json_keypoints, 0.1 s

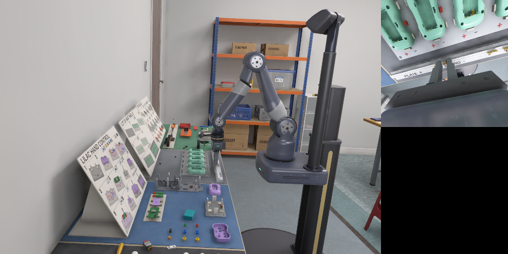R 398 31 29, -1 0 -100, 0 -100 0, 14. Base. Camera 542 1524 582, 0 -97 -24, -100 -1 4
{"arm": {"points": [399.5, 30.6, 148.7, 398.2, 47.5, 28.7, 398.1, 13.6, 28.7]}, "base": [0.0, 0.0, 0.000]}

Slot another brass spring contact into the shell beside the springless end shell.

{"arm": {"points": [399.0, 30.1, 149.3, 397.6, 45.5, 29.3, 397.6, 14.5, 29.3]}}
